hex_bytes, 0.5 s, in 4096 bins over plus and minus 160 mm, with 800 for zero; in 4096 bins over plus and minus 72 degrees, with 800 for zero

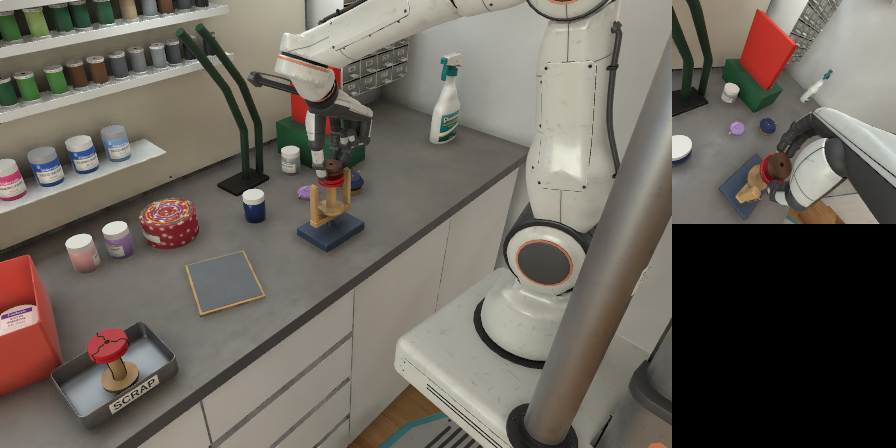R -9 503 936, 0 100 -1, 45 1 89, 55, tips 21 28 176, 33 104 178, 9 104 178, -14 58 90, -31 57 82. Base. Camera 687, 0 58 82, 100 0 0

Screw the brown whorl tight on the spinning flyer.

7FE80180080B8043A198F8008008008008008008008008008017F28168037F681B800800800
